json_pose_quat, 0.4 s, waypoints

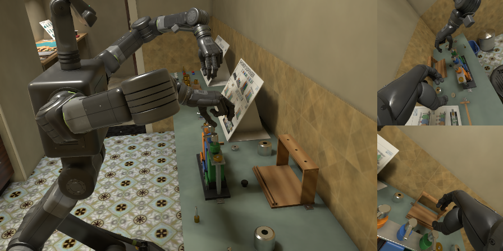R 465 -100 1064, 42 0 -91, 91 -4 42, 36, tips 15 21 125, 24 72 125, 7 72 126, -10 41 66, -22 39 59. L 461 149 1143, 0 0 -100, -29 96 0, 36, tips 15 -21 124, 24 -72 126, 7 -73 125, -10 -40 66, -22 -39 59. Base. Camera 315 -964 1470, 5 90 -43, 99 -8 -7
{"right": {"position": [0.465, -0.100, 1.064], "rotation": [0.147, 0.703, 0.679, 0.154], "gripper": 0.036, "thumb": [0.015, 0.021, 0.125], "index": [0.024, 0.072, 0.125], "middle": [0.007, 0.072, 0.126], "ring": [-0.010, 0.041, 0.066], "little": [-0.022, 0.039, 0.059]}, "left": {"position": [0.461, 0.149, 1.143], "rotation": [0.001, -0.147, 0.989, -0.001], "gripper": 0.036, "thumb": [0.015, -0.021, 0.124], "index": [0.024, -0.072, 0.126], "middle": [0.007, -0.073, 0.125], "ring": [-0.010, -0.040, 0.066], "little": [-0.022, -0.039, 0.059]}, "base": [0.000, 0.000, 0.000]}

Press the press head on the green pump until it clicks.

{"right": {"position": [0.469, -0.106, 1.051], "rotation": [0.184, 0.744, 0.621, 0.164], "ring": [-0.010, 0.041, 0.065]}, "left": {"position": [0.461, 0.150, 1.143], "rotation": [0.001, -0.148, 0.989, -0.001], "index": [0.024, -0.072, 0.125], "little": [-0.021, -0.039, 0.059]}}
